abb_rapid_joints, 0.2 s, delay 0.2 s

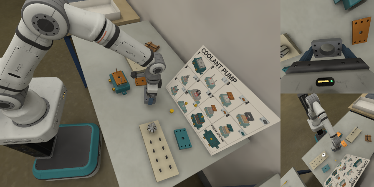R joints -6 38 92 0 50 10, 645 57 56, 1 0 -100, 8 100 0, 92. Torso joints 485. Base. Camera 526 -362 693, 9 56 -83, 100 -8 5
MoveAbsJ [-5.6,38.0,91.6,0.1,49.9,10.0], vmax, fine, tool0;
g_MoveTo 91.8;
Set_torso [484.8];
Set_base [0.0,0.0,0.0];

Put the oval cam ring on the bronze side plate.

MoveAbsJ [-12.2,25.8,102.8,0.0,50.6,4.4], vmax, fine, tool0;
g_MoveTo 81.8;
